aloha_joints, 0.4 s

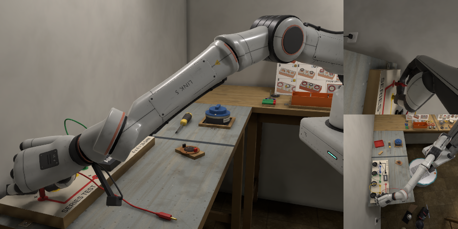R joints -24 69 49 113 -47 -126, 927 185 853, 33 -69 -64, 92 38 7, 2, tips 24 50 155, 25 84 157, 9 62 105, -14 57 93, -30 56 84. Torso joints 504. Base. Camera 641 865 1232, -4 -96 -29, -100 4 -2
[-0.425, 1.200, 0.857, 1.974, -0.821, -2.203, 0.01, 0.024, 0.050, 0.155, 0.025, 0.084, 0.157, 0.009, 0.062, 0.105, -0.014, 0.057, 0.093, -0.030, 0.056, 0.084, 0.504, 0.000, 0.000, 0.000]

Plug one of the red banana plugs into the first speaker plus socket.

[-0.425, 1.200, 0.857, 1.974, -0.821, -2.203, 0.00, 0.026, 0.067, 0.146, 0.029, 0.066, 0.148, 0.009, 0.062, 0.102, -0.014, 0.057, 0.091, -0.029, 0.056, 0.081, 0.504, 0.000, 0.000, 0.000]
